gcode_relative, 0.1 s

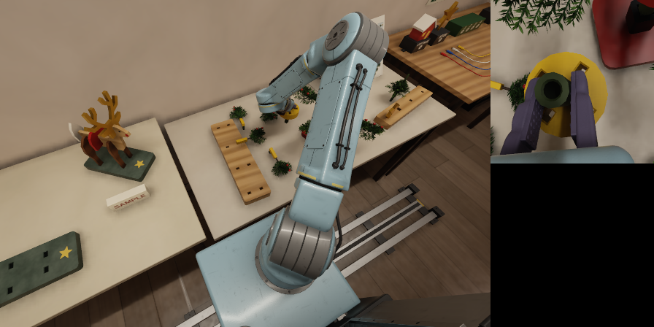R 537 -337 178, 22 -75 -62, -96 -28 0, 25. Base. Camera 3 153 807, 49 -25 -83, -46 -89 0

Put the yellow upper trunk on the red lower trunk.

G91 G1 X-6.3 Y-11.7 Z19.9 A0.0 B0.0 C0.0 S0.0
